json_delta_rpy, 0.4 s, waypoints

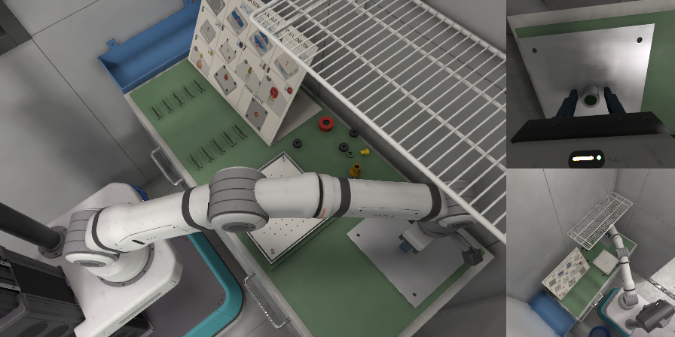R 635 -431 33, 0 0 -100, -100 0 0, 50. Base. Camera 262 -434 868, 21 41 -89, 80 -60 -9

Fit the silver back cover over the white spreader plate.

{"arm": {"position": {"x": -0.2, "y": 0.1, "z": 0.4}, "grip": 0.09}}
